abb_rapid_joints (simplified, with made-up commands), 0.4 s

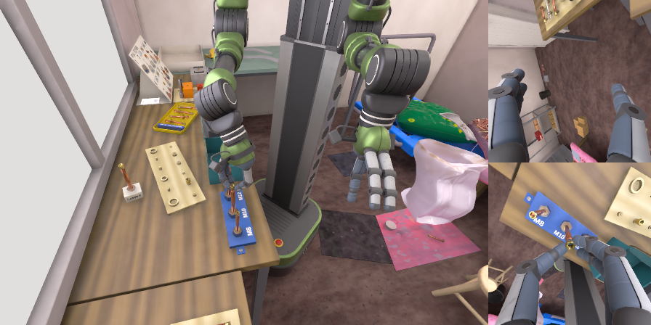R joints -37 11 72 32 -65 113, 442 98 145, 4 -8 -100, 7 -99 8, 10, tips 0 -11 146, 12 13 146, -12 18 146. L joints 29 -23 122 0 -94 1, 380 389 258, 62 35 -70, -61 -35 -71, 126, tips 0 75 145, 12 -74 147, -12 -74 147. Torso joints 829. Base. Camera 759 396 601, -58 -48 -65, -65 76 1
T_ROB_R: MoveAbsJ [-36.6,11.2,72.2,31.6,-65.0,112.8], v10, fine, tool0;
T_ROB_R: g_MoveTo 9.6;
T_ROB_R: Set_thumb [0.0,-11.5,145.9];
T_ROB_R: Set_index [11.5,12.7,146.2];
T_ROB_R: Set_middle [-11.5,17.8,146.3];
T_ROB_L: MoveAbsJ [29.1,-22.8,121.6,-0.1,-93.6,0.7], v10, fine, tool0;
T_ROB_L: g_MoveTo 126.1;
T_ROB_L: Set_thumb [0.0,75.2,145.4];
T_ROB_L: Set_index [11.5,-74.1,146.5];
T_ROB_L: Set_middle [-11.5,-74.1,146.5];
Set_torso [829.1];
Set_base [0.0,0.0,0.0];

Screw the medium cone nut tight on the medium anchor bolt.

T_ROB_R: MoveAbsJ [-39.2,8.9,75.0,20.9,-53.0,139.7], v150, fine, tool0;
T_ROB_R: g_MoveTo 0.0;
T_ROB_R: Set_thumb [0.0,-7.7,144.7];
T_ROB_R: Set_index [11.5,7.7,144.4];
T_ROB_R: Set_middle [-11.5,17.9,146.2];
Set_base [-0.1,-0.1,0.0];
